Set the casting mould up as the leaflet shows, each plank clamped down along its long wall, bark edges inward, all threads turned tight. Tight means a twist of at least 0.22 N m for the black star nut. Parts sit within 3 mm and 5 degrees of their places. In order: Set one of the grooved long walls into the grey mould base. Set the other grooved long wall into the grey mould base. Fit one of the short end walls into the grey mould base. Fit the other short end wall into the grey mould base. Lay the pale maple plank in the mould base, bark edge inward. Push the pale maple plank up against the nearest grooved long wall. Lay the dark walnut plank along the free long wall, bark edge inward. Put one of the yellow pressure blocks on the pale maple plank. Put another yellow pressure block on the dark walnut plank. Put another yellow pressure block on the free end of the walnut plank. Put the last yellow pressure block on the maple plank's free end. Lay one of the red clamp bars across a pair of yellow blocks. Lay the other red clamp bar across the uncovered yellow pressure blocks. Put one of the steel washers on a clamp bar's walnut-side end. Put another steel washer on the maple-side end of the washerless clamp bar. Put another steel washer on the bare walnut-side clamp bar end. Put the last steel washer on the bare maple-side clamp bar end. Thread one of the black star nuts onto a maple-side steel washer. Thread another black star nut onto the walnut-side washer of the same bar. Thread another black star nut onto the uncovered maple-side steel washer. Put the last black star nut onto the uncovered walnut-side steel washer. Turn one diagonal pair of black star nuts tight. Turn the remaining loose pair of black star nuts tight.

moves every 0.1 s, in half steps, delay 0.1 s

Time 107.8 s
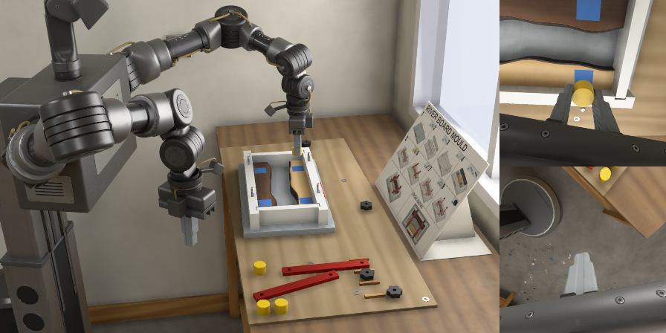C527 R466697546500600500586500448000e431609499 L532732718499600500512500599028e486641749

L500548500
L499524498
hold
hold
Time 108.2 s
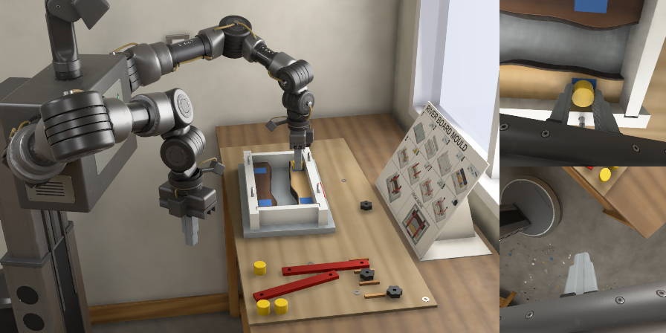C527 R466697546500600500586500448000e431609499 L533742718500600500511500599028e487647748

hold
L501502502
L501502502500500500510
L500502500500500500508
hold
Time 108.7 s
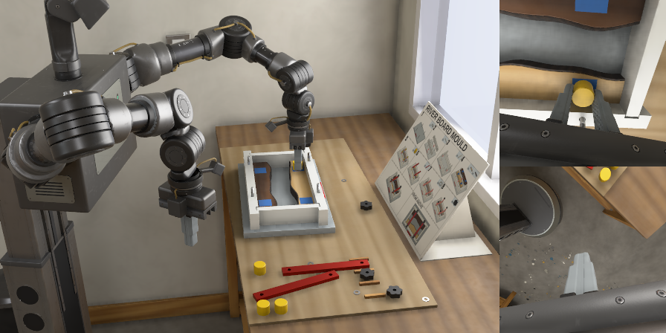C527 R466697546500600500586500448000e431609499 L533742718500600500511500599028e487647748

hold
hold
hold
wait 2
L501468502e497474499
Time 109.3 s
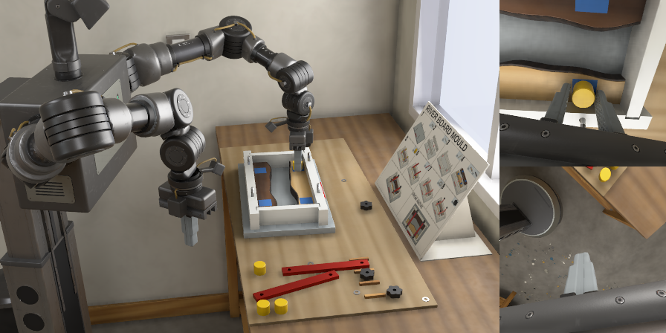C527 R466697546500600500586500448000e431609499 L533743718500600500511500599036e487647748

L499440494500502500500
L489438453500508500500
L476464408500514500504
L472486377500518500500
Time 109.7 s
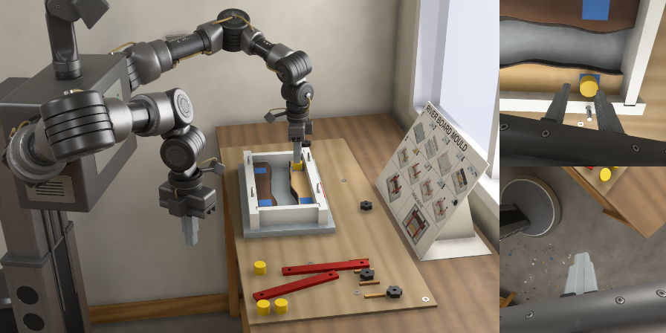C527 R466697546500600500586500448000e431609499 L532734715500600500513500599036e486641748

L471500373500518500500e537492429
L470506371500520500500
L470504371500520500500
L468504370500520500500
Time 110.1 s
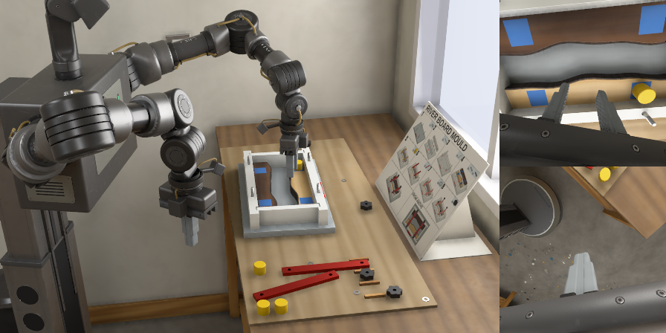C527 R466697546500600500586500448000e431609499 L526733687500600500527500596040e493640735

L469504372498518501500
L469504369498518501500e527498396
L470504371500520500500
L469504369500520500500
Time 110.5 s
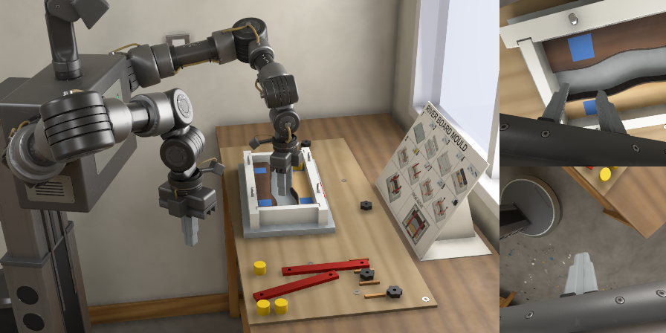C527 R466697546500600500586500448000e431609499 L519734662500600500539500592040e499641717

L469504369500520500500
L469504372498518501500
L471504373498520501500e495504382
L471504373500520500500e487500380
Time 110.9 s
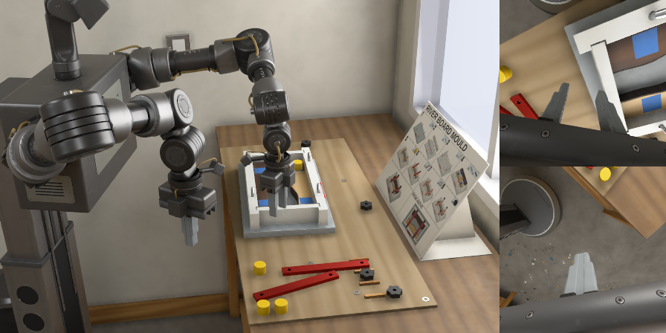C527 R466697546500600500586500448000e431609499 L513735636500600500551500586040e502642694

L469504369499520498500
L469504372499518498500
L469504377500518500500
L476504396500516500500
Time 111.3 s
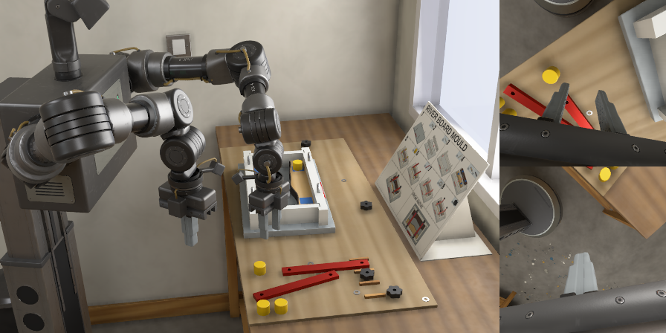C527 R466697546500600500586500448000e431609499 L508736611500600500562500578040e498643669

L481502421500512500500
L490502455
L497500483497504499500
L500500500
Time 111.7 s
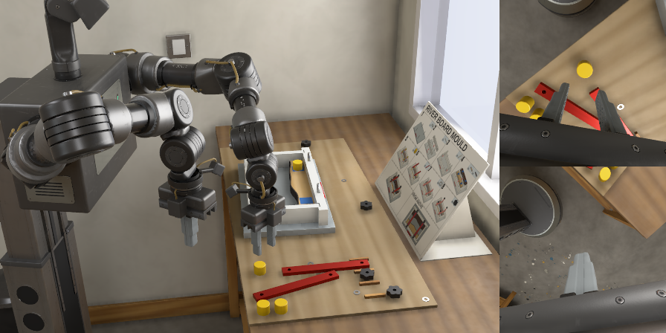C527 R466697546500600500586500448000e431609499 L504736597500600501568500574040e492645652

hold
hold
L492522507e503504505
L485544514e508520509
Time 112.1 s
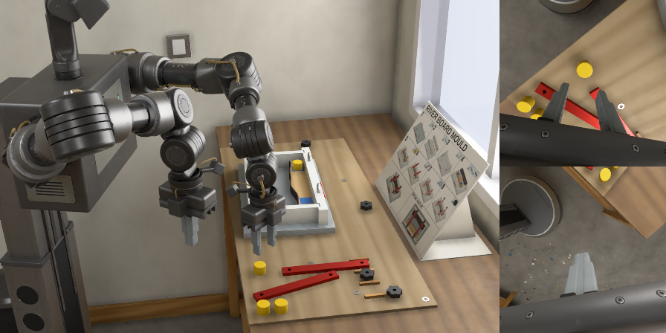C527 R466697546500600500586500448000e431609499 L504736597500600500568500573040e492645653

L482566517
L488572514
L493566509
L498546504
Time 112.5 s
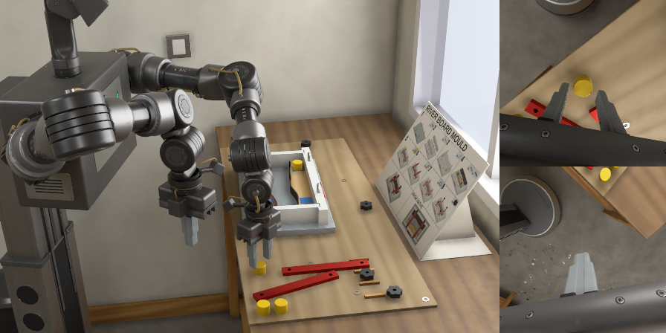C527 R466697546500600500586500448000e432608499 L501749600500600500568500573040e493652654

L498524501
hold
hold
L500500500
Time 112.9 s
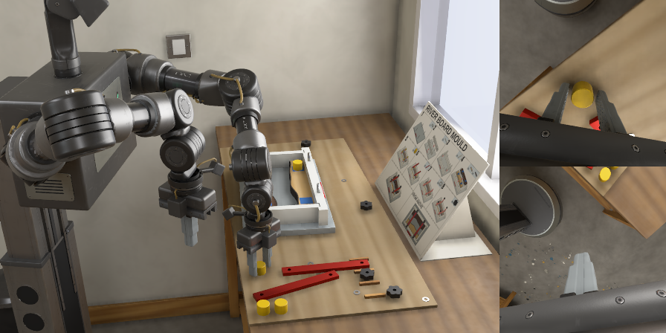C527 R466697546500600500586500448000e432608499 L501754600500600500568500573040e493657654

hold
L500500500500500500460
hold
hold
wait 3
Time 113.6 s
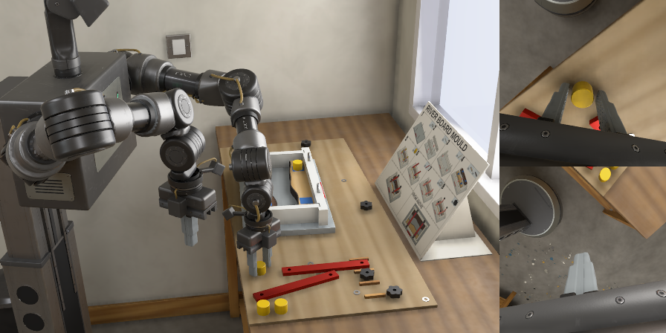C527 R466697546500600500586500448000e432608499 L501754600500600500568500573040e493657654

hold
hold
hold
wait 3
L500472512502498499500
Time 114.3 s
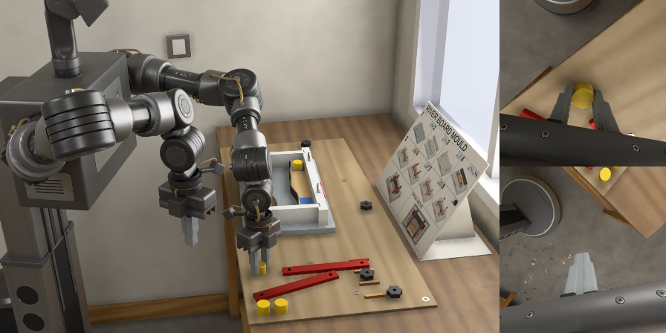C527 R466697546500600500586500448000e432608499 L501754600500600500568500573028e493657654

L499444531502494499500
L501430569500488500500
L501436604498484501500e538450612
L503442626498482501500e535454626
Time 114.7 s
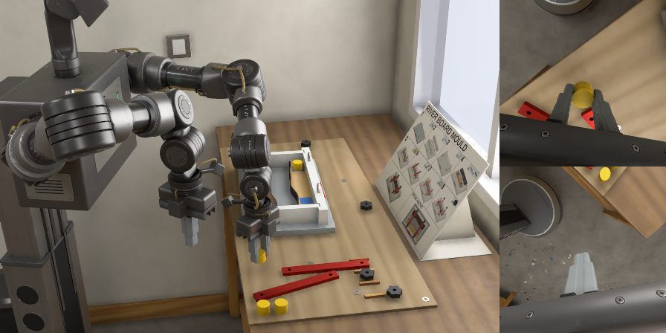C527 R466697546500600500586501448000e432608499 L501746606501600500565499576028e496651661

L504446632501480502500e525454629
L504448632501480502500
L501454632501480502500
L502456633501478502500e494452627
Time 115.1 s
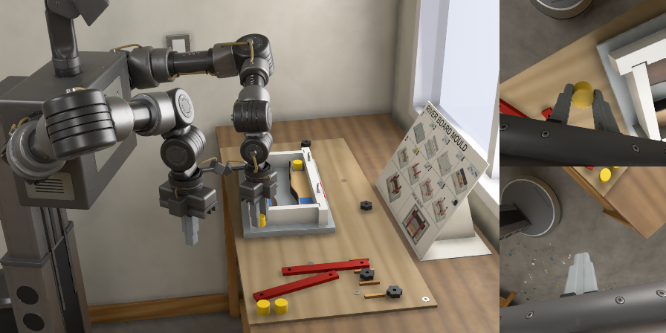C527 R466697546500600500586500448000e432608499 L502736628501600500556500583028e502642687

L501462636501478502500e483446624
L502468638501478502500e475458631
L501478639501478502500e469478632
L502484641501478502500
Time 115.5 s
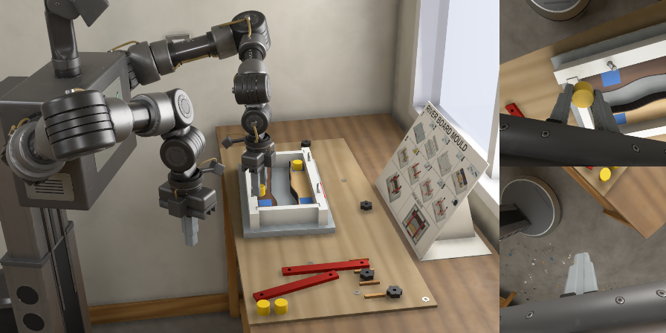C527 R466697546500600500586501448000e432608499 L502728653500600500544500590028e499633712

L503490640500478500500
L501494639500478500500
L502494641502478499500e434502620
L502494641503480501500
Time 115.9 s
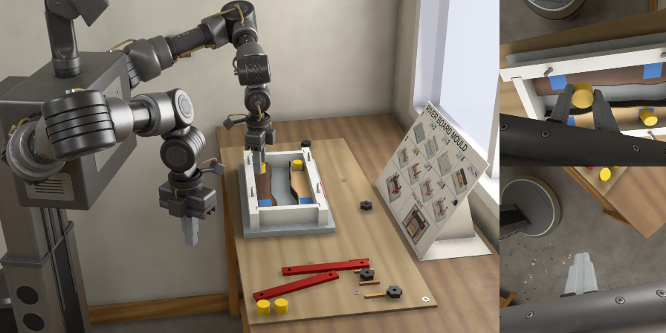C527 R466697546500600500586501448000e432608499 L503725684500600499529501596028e490633739

L502494633503480501500
L501496616501482502500
L501498588500486500500
L502498550
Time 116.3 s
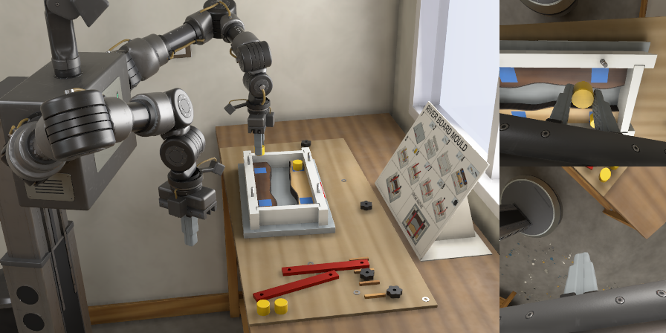C527 R466697546500600500586500448000e431608499 L503724710500600500515500599028e476635760

L501498518502496499500
hold
hold
hold
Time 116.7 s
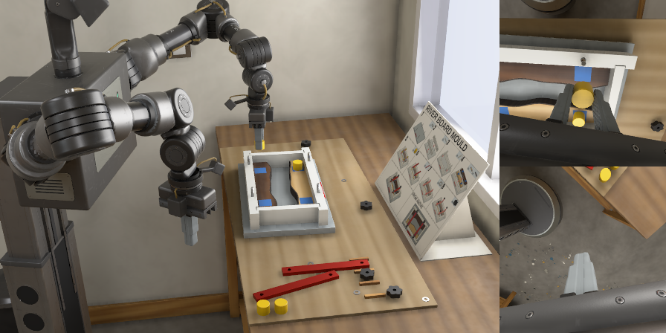C527 R466697546500600500586500448000e431608499 L503723717500600500511500599028e472636764

L500526500
L501554502e511524496
L502576499500502500500e517534493
L503578498e515534494
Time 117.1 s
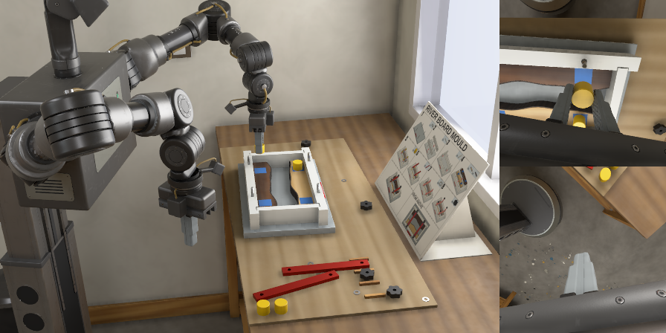C527 R466697546500600500586500448000e432608499 L503726716500600500511500599028e473638764

L502566499e511532496
L500548500e509524495
L498524501
L497510499
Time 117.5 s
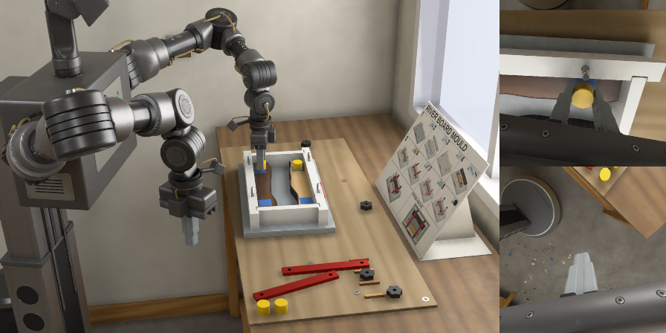C527 R466697546500600500586500448000e432608499 L504741716500600500512500599028e476644762

hold
hold
hold
L500502500500500500510
L500502500500500500508
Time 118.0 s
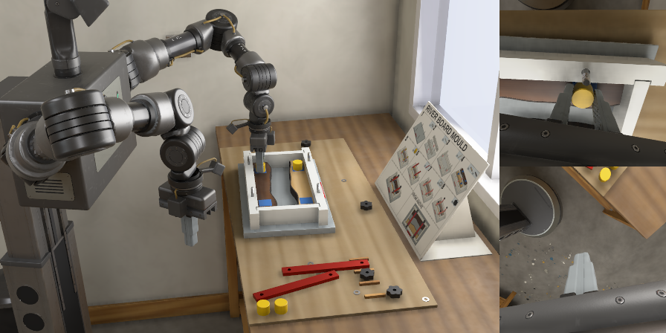C527 R466697546500600500586500448000e432608499 L504742716500600500512500599028e476645762

hold
hold
hold
L500498500
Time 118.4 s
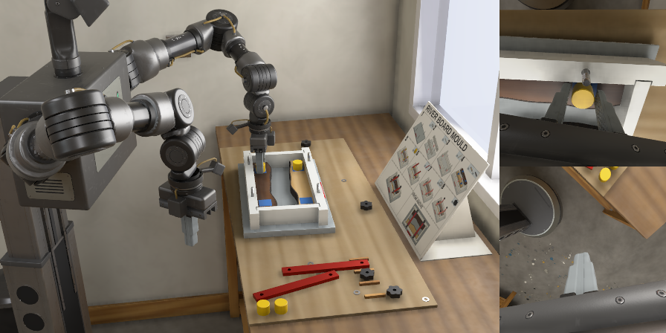C527 R466697546500600500586500448000e432608499 L504743716500600500512500599036e476645762

hold
hold
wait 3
L500466500
L500432500
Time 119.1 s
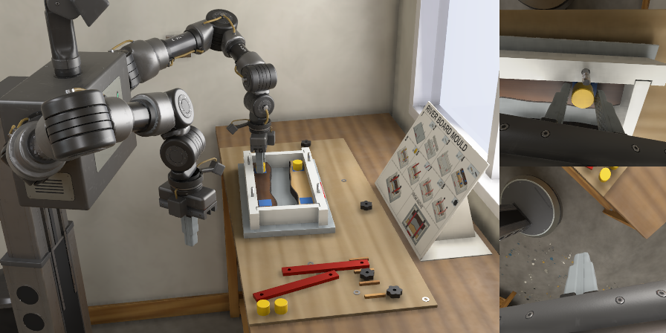C527 R466697546500600500586500448000e432608499 L504742716500600500512500599036e476645762

L500414500
L498424501
L500452500
L502480499
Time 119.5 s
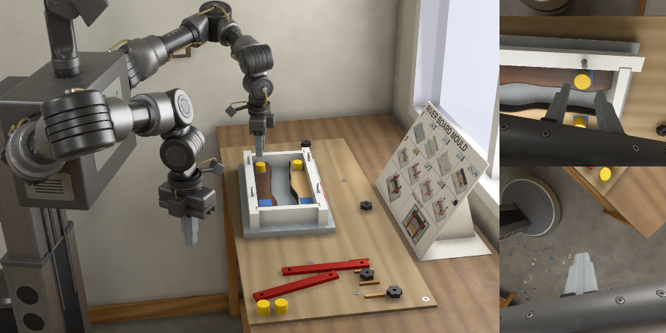C527 R466697546500600500586500448000e432608499 L504729716500600500512500599036e473639764

hold
hold
hold
B500500496
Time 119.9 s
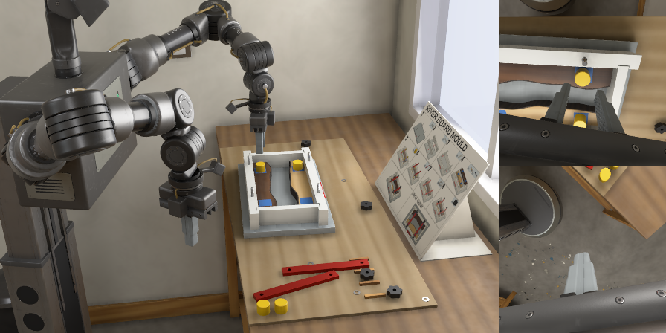C527 R466697546500600500586500448000e432608499 L504726716500600500512500599036e473637764

B500500483
B500500465
L500498496 B500500449
R499502494 L500498493 B500500438
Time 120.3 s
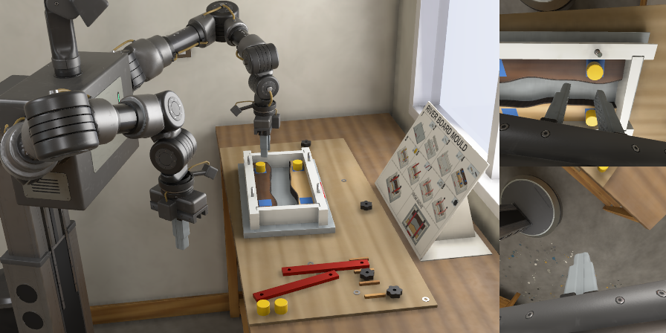C527 R462697543500600500583500444000e425608497 L508726711500600500517500599036e479637759

R496502493 B500500433
B500500434
B500500439
B500500450
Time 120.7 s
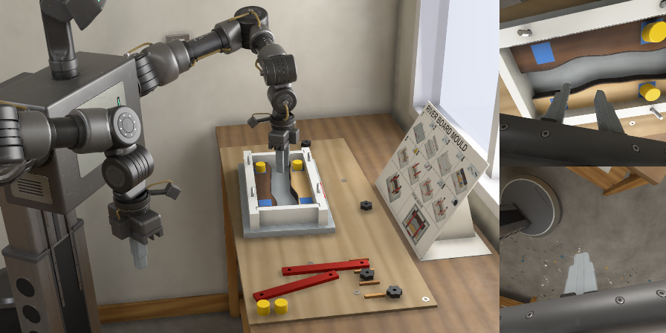C527 R440697526500600501569501428000e398608490 L521726681500600501537500593036e500637738

R502498503 B500500465
B500500483
L500500504
R503498505
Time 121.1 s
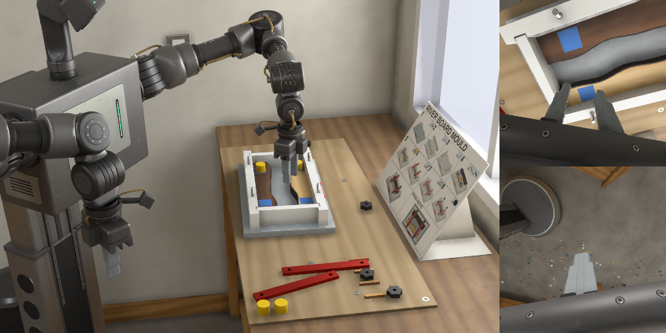C527 R430697521500600501563500422000e382608489 L524726668500600501545499589036e511637724

hold
hold
hold
L491502466500520500504
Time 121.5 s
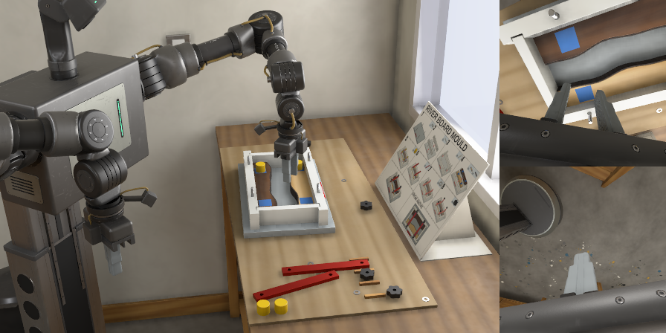C527 R431697522500600500563500422000e382608489 L524726670500600500545500589036e511637724

L484506430500542500500
L477510395500564500500
L472512375500576500500e537490378
L468512363500584500500e532488365
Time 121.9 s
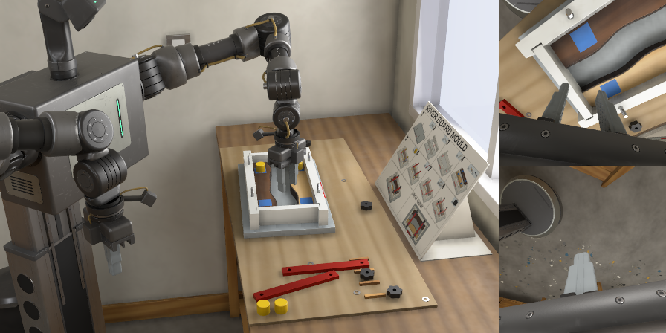C527 R431697522500600500563500422000e382608489 L521728655500600500571500571040e515637714

L466512364500584500500e523492361
L467510366500584500500e513498360
L470512367498584501500e502500362
L471512364498584501500
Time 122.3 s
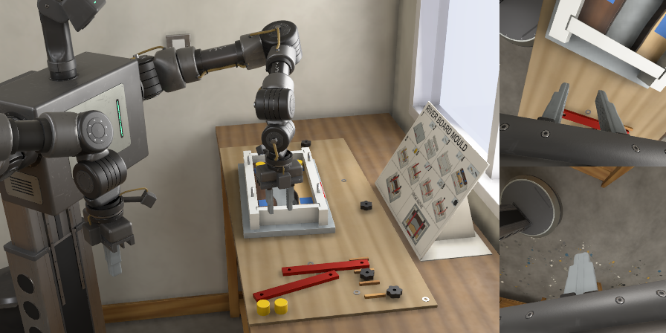C527 R431697522500600500563500422000e382608489 L515730628500600501598500521040e520635686

L468512363498584501500
L467512362499586498500
L468512363499586498500e461498367
L470512367499584498500
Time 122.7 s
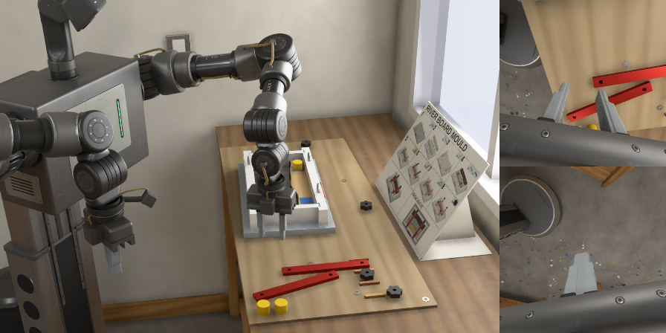C527 R431697522500600500563500422000e382608489 L508732601500600500593500464040e517636658

L470510367500584500500
L468512368500582500500
L469512369498582501500
L475510387497572499500
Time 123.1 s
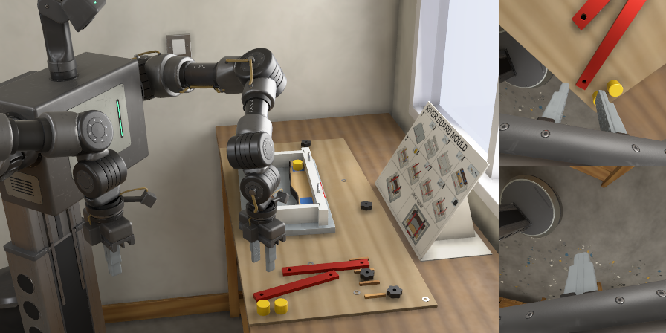C527 R431697522500600500563500422000e382608489 L502735575500600501559501419040e506637632

L480506412497556499500e432504420
L490502452499530498500e460504456
L499500482499512498500e484498484
L503500501
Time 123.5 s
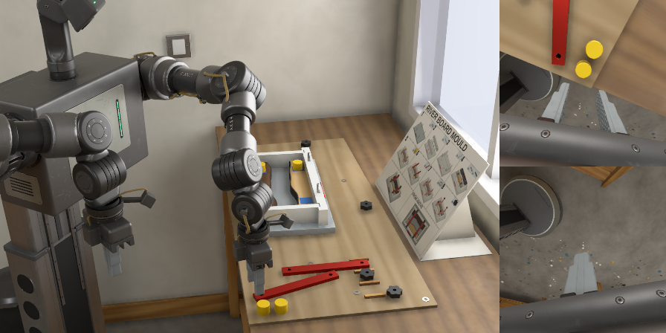C527 R431697522500600500563500422000e382608489 L499736559500600500530500404040e492639616

hold
hold
hold
L508522505e509526504
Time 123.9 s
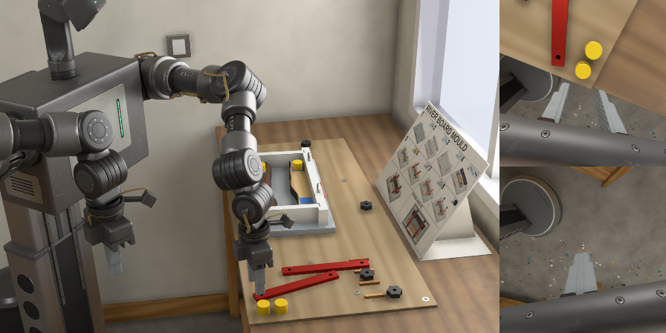C527 R431697522500600500563500422000e382608489 L499736560500600500529500404040e492639616

L517546509e511548503
L519570512e510560501
L517574509e507566500
L508564505e504562500
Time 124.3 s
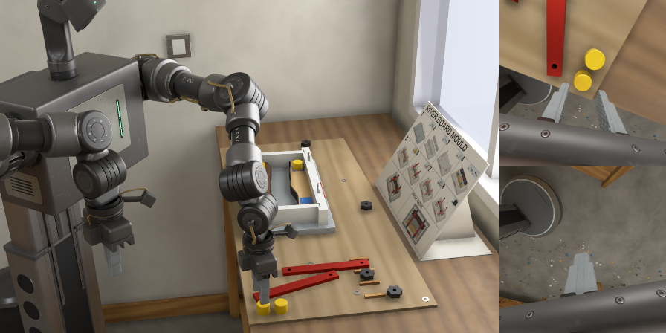C527 R431697522500600500563500422000e382608489 L502746561500600500529500404040e494646616

L501546502
L500524500
hold
hold
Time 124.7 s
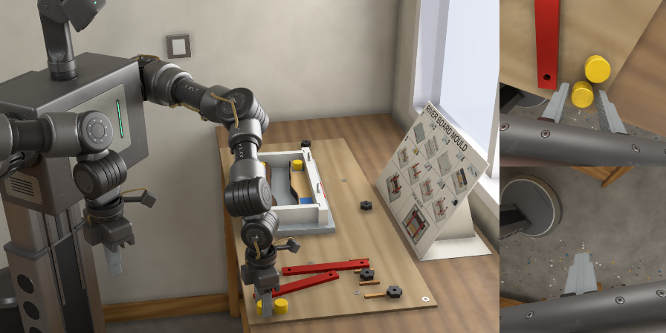C527 R431697522500600500563500422000e382608489 L502754561500600500529500404040e494655616

hold
hold
hold
L498500501500500500460
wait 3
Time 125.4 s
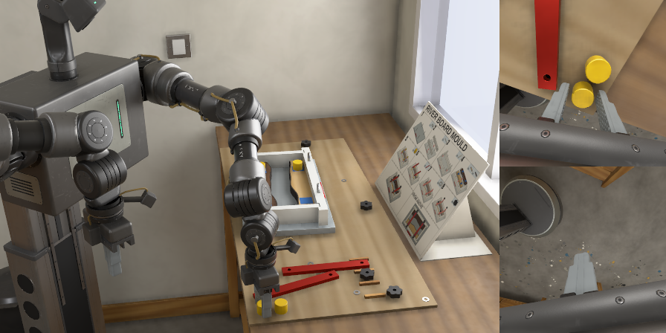C527 R431697522500600500563500422000e382608489 L502754561500600500529500404040e494655616

hold
hold
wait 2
L500468500
L501438506
